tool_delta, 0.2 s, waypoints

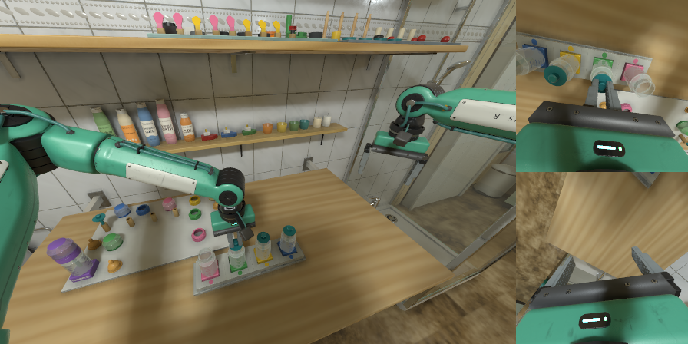R 376 292 427, 0 100 0, -87 0 49, 110. L -67 458 314, 0 100 -1, -96 -1 -30, 14. Base. Camera 1459, 0 55 83, 100 0 0

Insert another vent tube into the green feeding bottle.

R500500500 L500500503500500500493 B500500500
